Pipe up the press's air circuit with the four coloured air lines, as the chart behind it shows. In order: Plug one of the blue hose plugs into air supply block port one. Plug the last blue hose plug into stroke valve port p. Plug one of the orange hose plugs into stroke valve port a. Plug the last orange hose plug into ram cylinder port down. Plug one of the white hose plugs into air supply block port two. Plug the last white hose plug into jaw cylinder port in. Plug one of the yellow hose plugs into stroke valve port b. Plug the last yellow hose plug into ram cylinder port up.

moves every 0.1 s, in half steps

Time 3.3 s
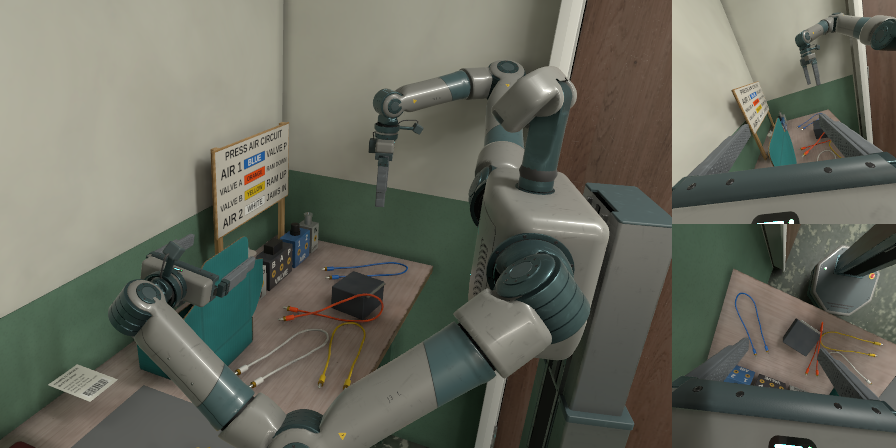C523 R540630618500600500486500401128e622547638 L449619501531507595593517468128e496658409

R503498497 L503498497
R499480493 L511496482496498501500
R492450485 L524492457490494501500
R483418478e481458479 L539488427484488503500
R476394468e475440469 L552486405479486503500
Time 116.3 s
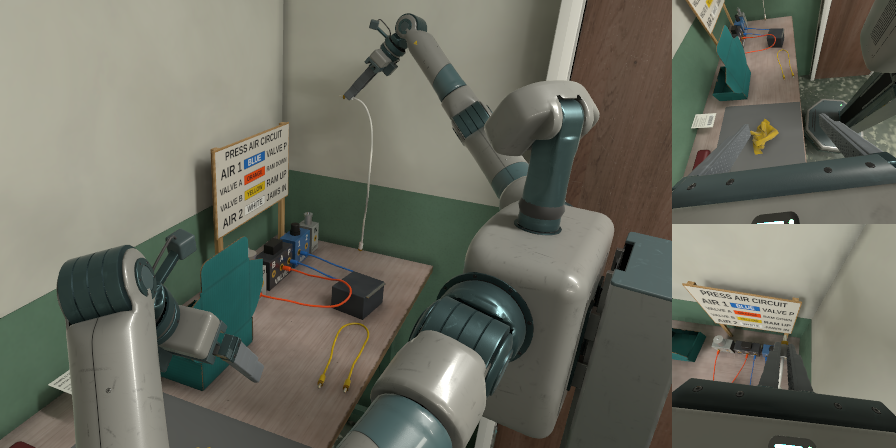C523 R514567665440576526540500592012e595570596 L464615405520577561595500469128e480624312

hold
hold
hold
hold
hold
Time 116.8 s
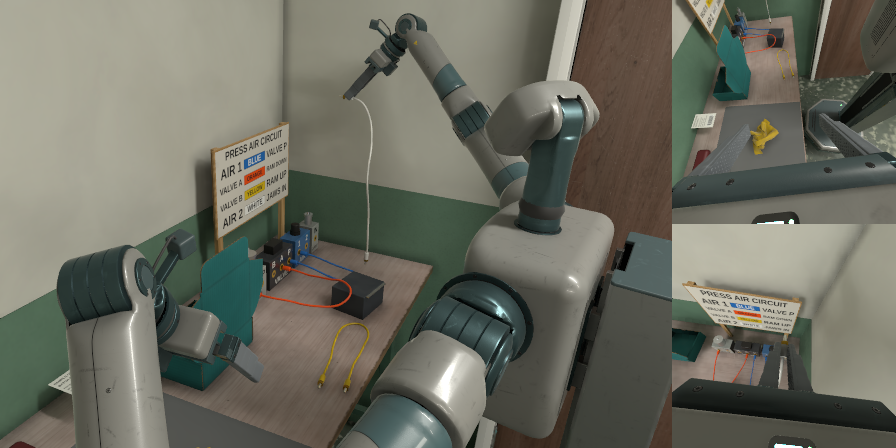C523 R514567665440576526540500592012e595570596 L464615405520577561595500469128e480624312

hold
hold
hold
hold
hold
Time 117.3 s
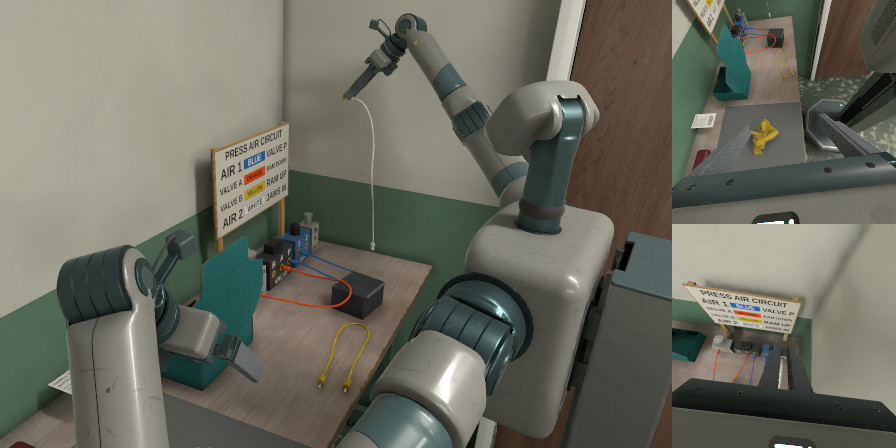C523 R514567665440576526540500592012e595570596 L464615405520577561595500469128e480624312

hold
hold
hold
hold
hold
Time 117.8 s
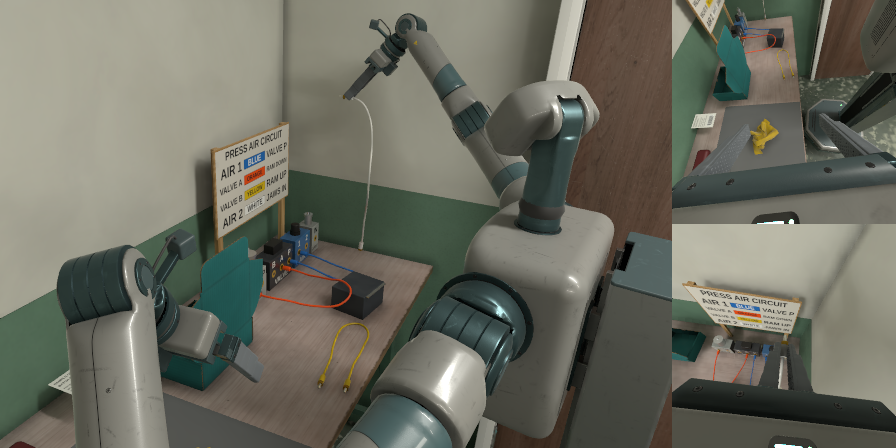C523 R514567665440576526540500592012e595570596 L464615405520577561595500469128e480624312

hold
hold
hold
hold
hold
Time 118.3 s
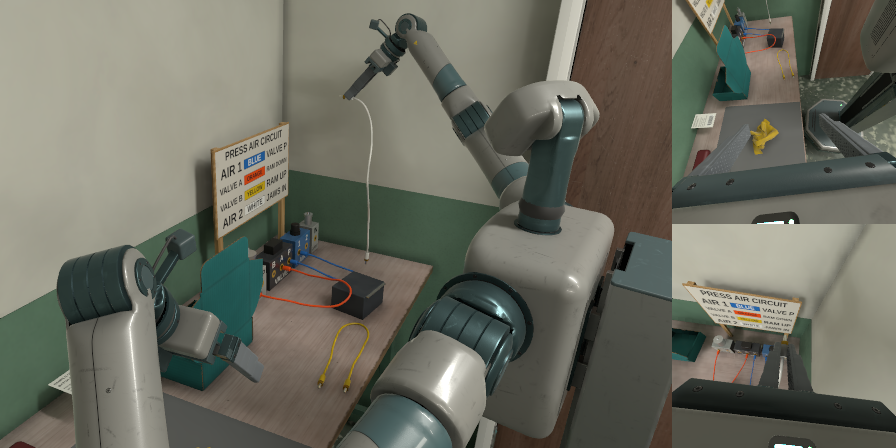C523 R514567665440576526540500592012e595570596 L464615405520577561595500469128e480624312

hold
hold
hold
hold
hold
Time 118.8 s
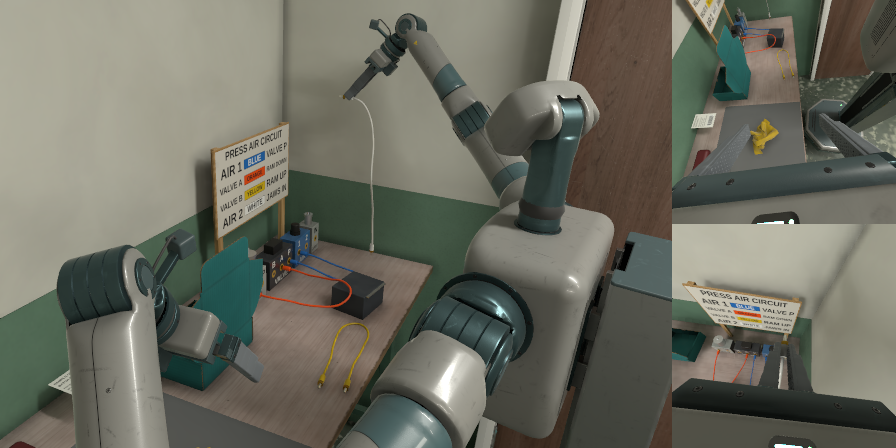C523 R514567665440576526540500592012e595570596 L464615405520577561595500469128e480624312

hold
hold
hold
hold
hold
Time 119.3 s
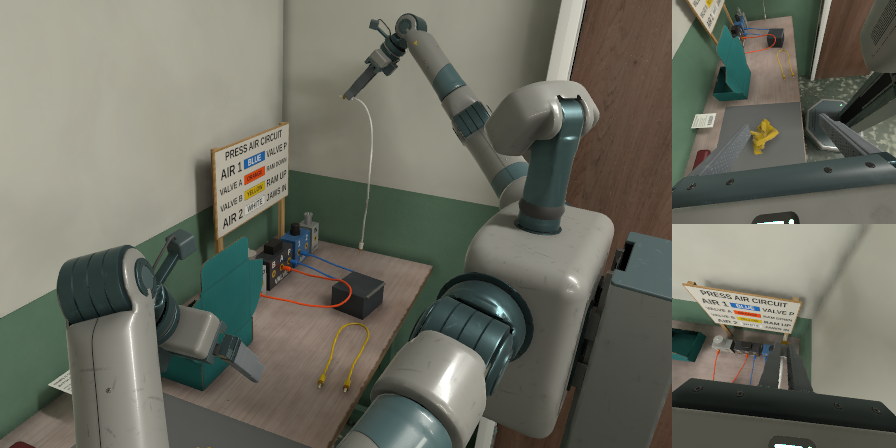C523 R514567665440576526540500592012e595570596 L464615405520577561595500469128e480624312

hold
hold
hold
hold
hold
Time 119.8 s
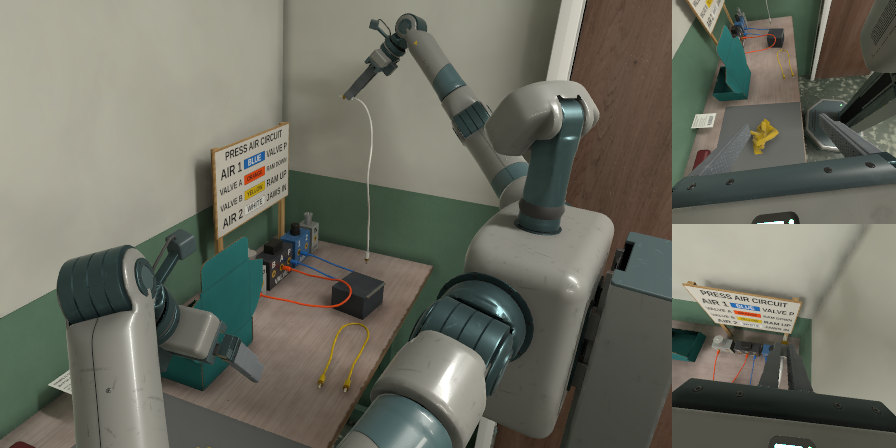C523 R514567665440576526540500592012e595570596 L464615405520577561595500469128e480624312

hold
hold
hold
hold
hold
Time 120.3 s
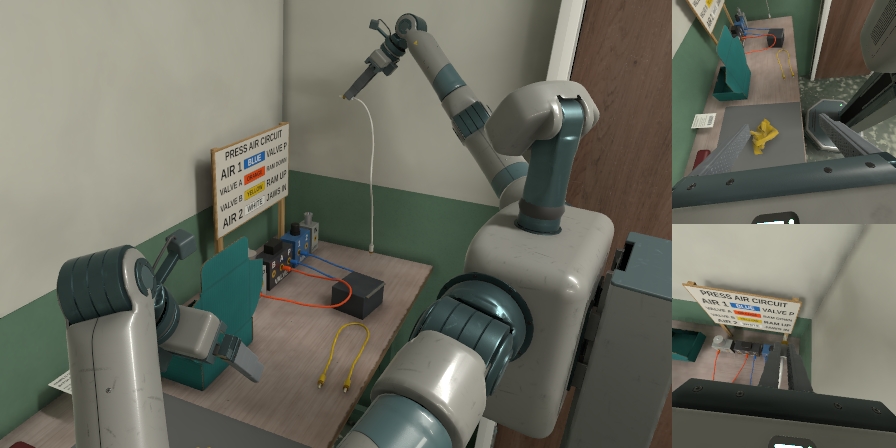C523 R514567665440576526540500592012e595570596 L464615405520577561595500469128e480624312

hold
hold
hold
hold
hold
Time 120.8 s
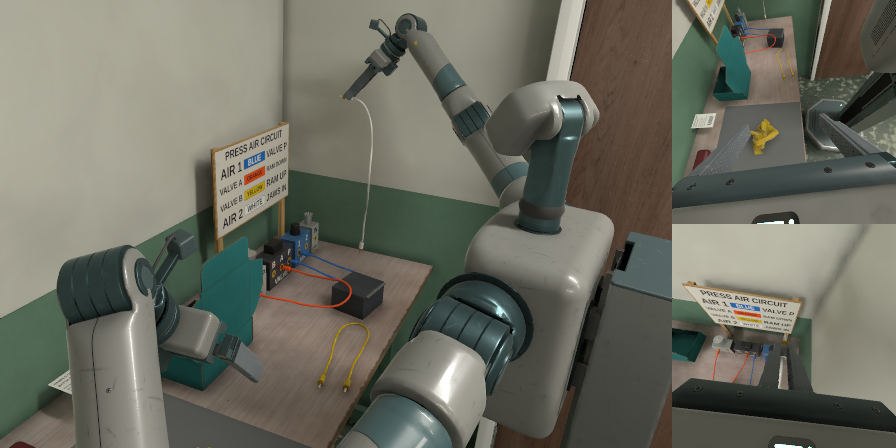C523 R514567665440576526540500592012e595570596 L464615405520577561595500469128e480624312

hold
hold
hold
hold
hold
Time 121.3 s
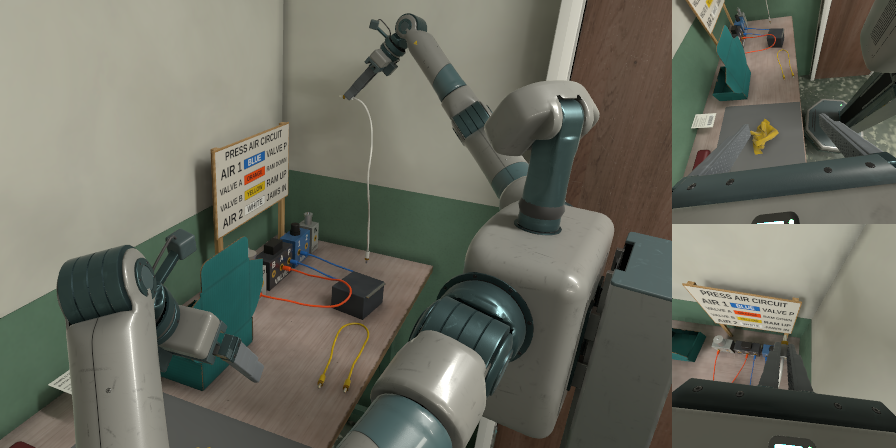C523 R514567665440576526540500592012e595570596 L464615405520577561595500469128e480624312

hold
hold
hold
hold
hold
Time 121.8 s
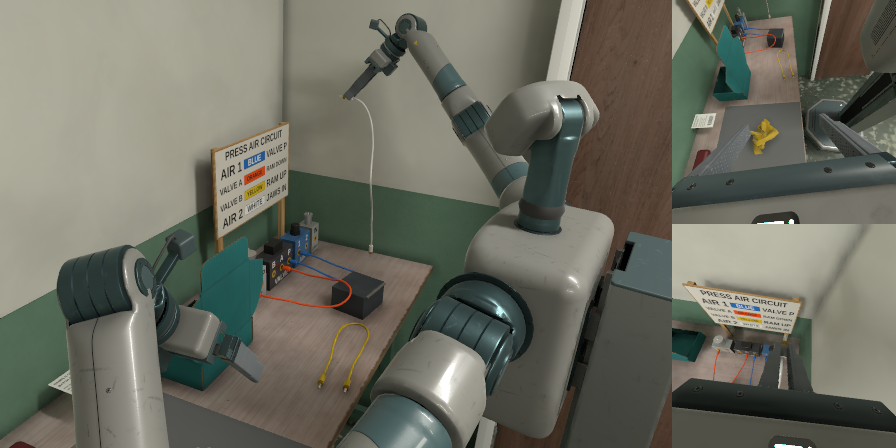C523 R514567665440576526540500592012e595570596 L464615405520577561595500469128e480624312

hold
hold
hold
hold
hold
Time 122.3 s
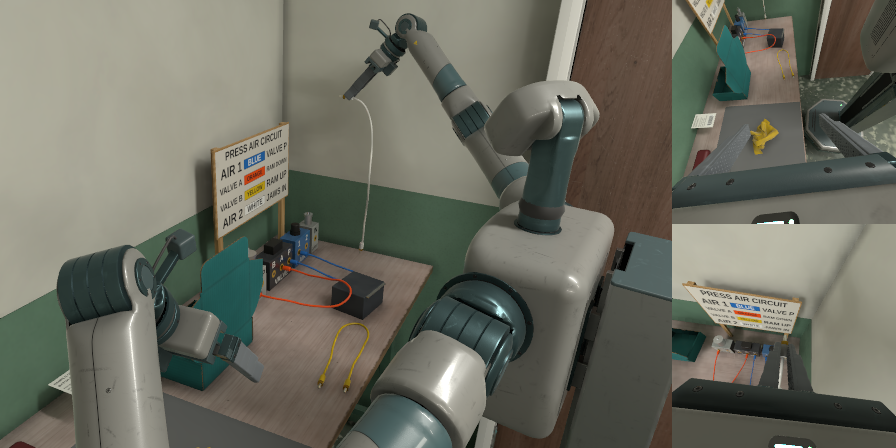C523 R514567665440576526540500592012e595570596 L464615405520577561595500469128e480624312

hold
hold
hold
hold
hold
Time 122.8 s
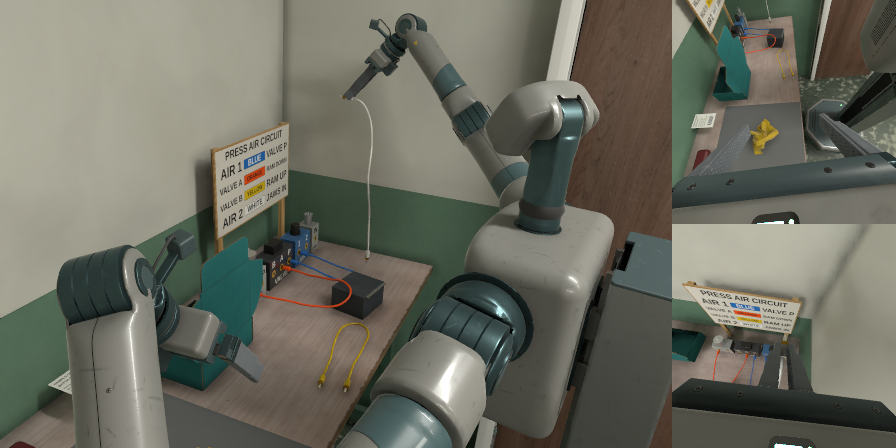C523 R514567665440576526540500592012e595570596 L464615405520577561595500469128e480624312

hold
hold
hold
hold
hold
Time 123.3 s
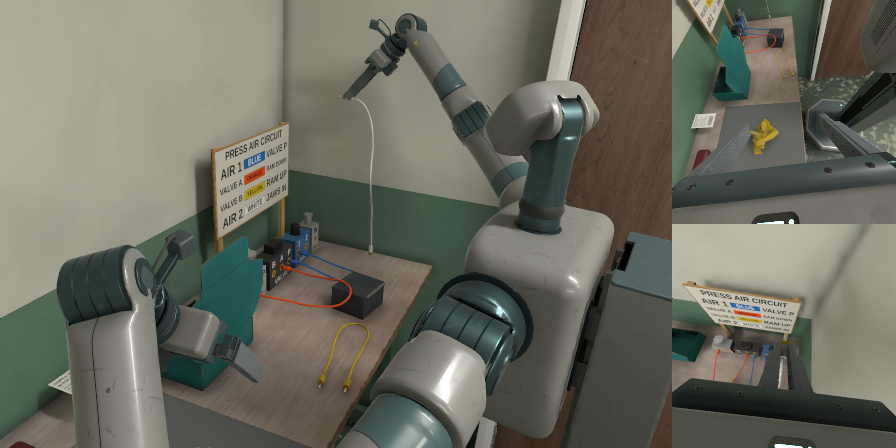C523 R514567665440576526540500592012e595570596 L464615405520577561595500469128e480624312

hold
hold
hold
hold
hold
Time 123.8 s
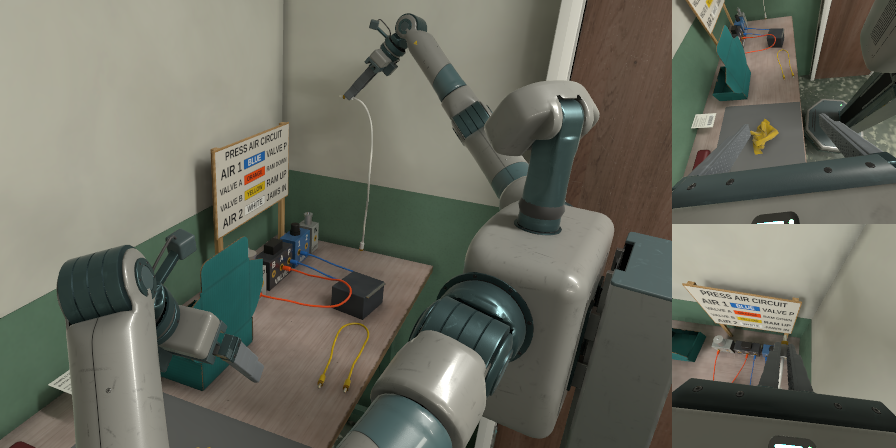C523 R514567665440576526540500592012e595570596 L464615405520577561595500469128e480624312

hold
hold
hold
hold
hold
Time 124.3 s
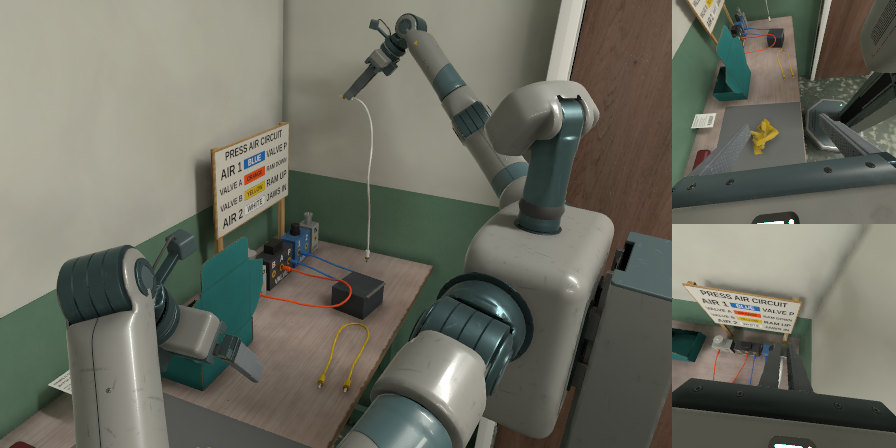C523 R514567665440576526540500592012e595570596 L464615405520577561595500469128e480624312

hold
hold
hold
hold
hold
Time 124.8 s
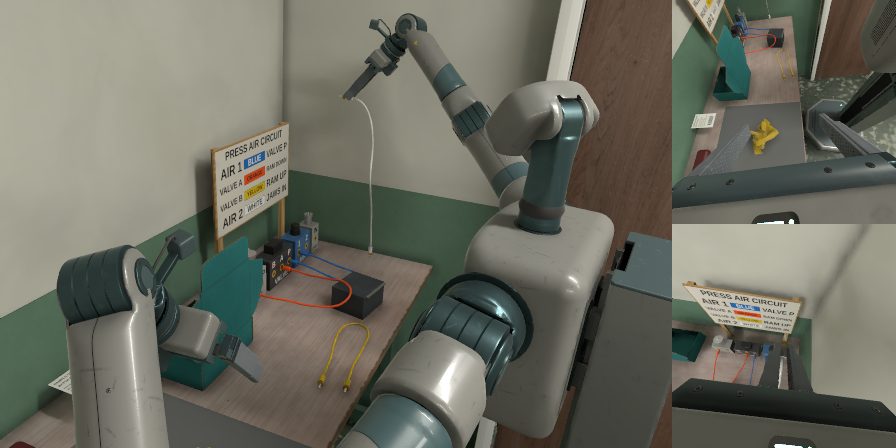C523 R514567665440576526540500592012e595570596 L464615405520577561595500469128e480624312

hold
hold
hold
hold
hold
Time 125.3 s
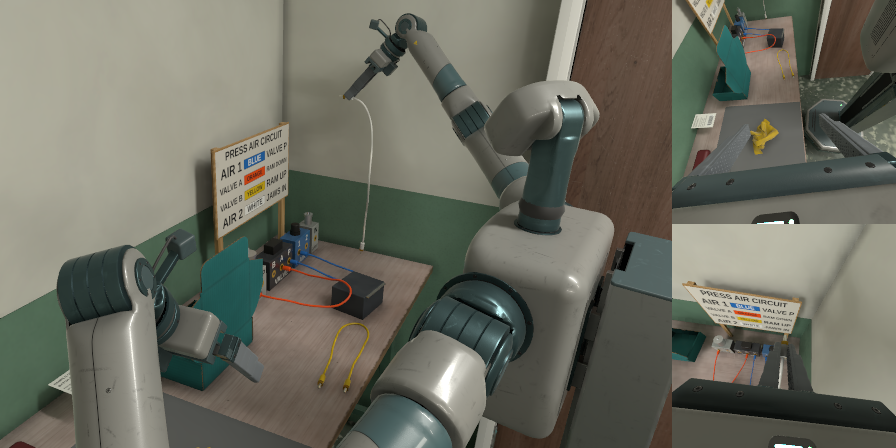C523 R514567665440576526540500592012e595570596 L464615405520577561595500469128e480624312

hold
hold
hold
hold
hold
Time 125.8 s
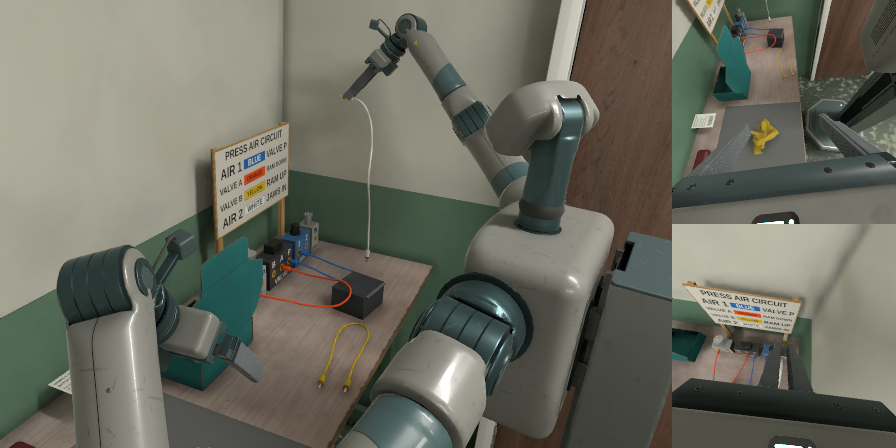C523 R514567665440576526540500592012e595570596 L464615405520577561595500469128e480624312

hold
hold
hold
hold
hold
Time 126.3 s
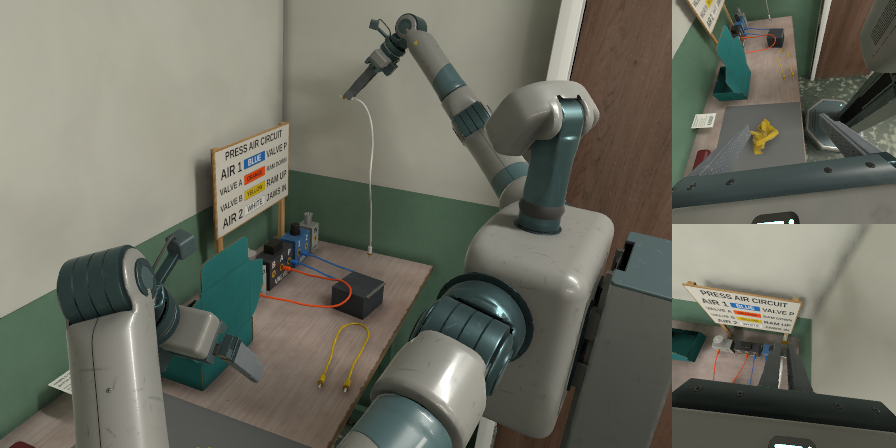C523 R514567665440576526540500592012e595570596 L464615405520577561595500469128e480624312

hold
hold
hold
hold
hold
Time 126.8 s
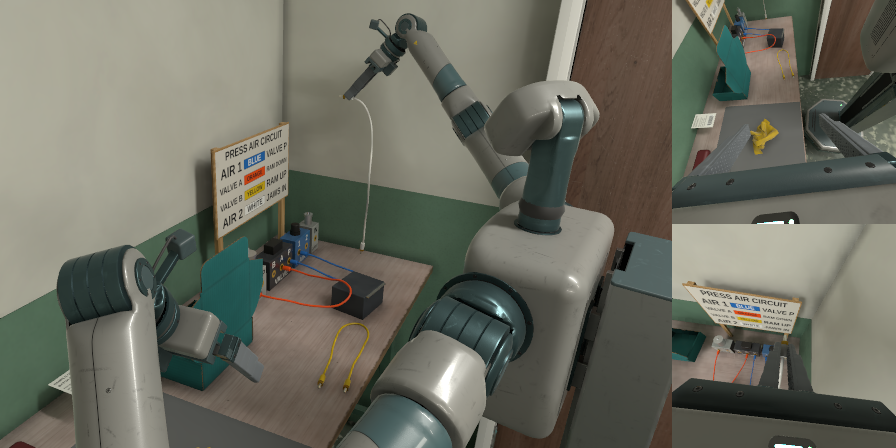C523 R514567665440576526540500592012e595570596 L464615405520577561595500469128e480624312

hold
hold
hold
hold
hold
